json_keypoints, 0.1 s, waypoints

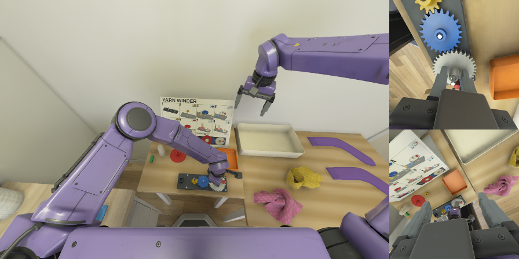R 520 -225 363, 0 0 -100, -42 -91 0, 94. L 325 -120 43, -7 -13 -99, 87 -49 0, 28. Base. Head 0 52. Camera 125 0 728, 62 0 -79, 0 -100 0
{"right": {"points": [520.4, -224.7, 483.1, 544.3, -173.1, 363.0, 496.7, -276.7, 363.2]}, "left": {"points": [334.2, -103.7, 161.2, 346.0, -131.2, 42.6, 304.4, -107.8, 42.6]}, "base": [0.0, 0.0, 0.000], "head": [-0.001, 0.907]}

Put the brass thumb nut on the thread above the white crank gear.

{"right": {"points": [520.0, -223.8, 483.5, 542.9, -171.8, 363.4, 496.9, -276.1, 363.6]}, "left": {"points": [334.1, -103.6, 191.2, 346.0, -131.2, 72.6, 304.4, -107.8, 72.6]}, "head": [0.007, 0.907]}
